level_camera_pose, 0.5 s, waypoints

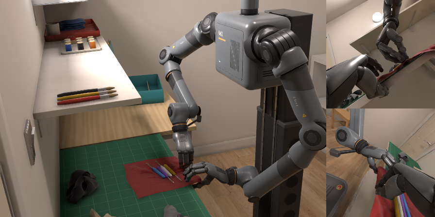R 57 776 1283, 2 100 0, 11 0 -99, 0, tips 16 38 124, 24 49 124, 6 50 126, -13 48 121. L 62 794 1197, -87 50 -4, 50 87 4, 44, tips 17 -17 124, 27 -79 125, 6 -75 125, -15 -75 121. Base. Camera 1581, -2 38 93, 100 6 0
R514694571502600500511500401000t500500500i500500500m500500500r500500500 L516699549413550496550587504044t500500500i500500500m500500500r500500500 B500500500

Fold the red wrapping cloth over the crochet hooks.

R514694571501600500511500401000t503522491i499488496m500491496 L516698549413550496550587504030t500490499i499510499m500506499r501509500
